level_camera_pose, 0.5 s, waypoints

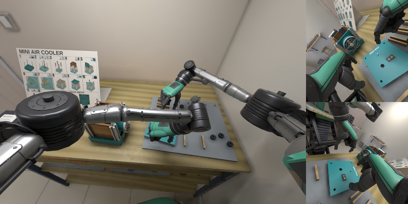R 82 439 394, -15 94 -31, -80 -30 -52, 42, tips 15 8 124, 15 86 125, 6 44 74, -10 40 66, -22 40 59. L 36 450 254, 0 100 -1, 92 0 -40, 43, tips 15 -7 124, 15 -86 126, 6 -43 74, -10 -40 66, -22 -39 60. Base. Head -14 41. Camera 550, 1 70 71, 100 -1 0
R520610349485594469420470448042t500500500i500500500m500500500r500500500l500500500 L509612313500600499592500460043t500500500i500500500m500500500r500500500l500500500 B500500500 E500500

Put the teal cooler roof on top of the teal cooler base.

R519625350489594468427471438043r500500499 L513627315500600500596500471043
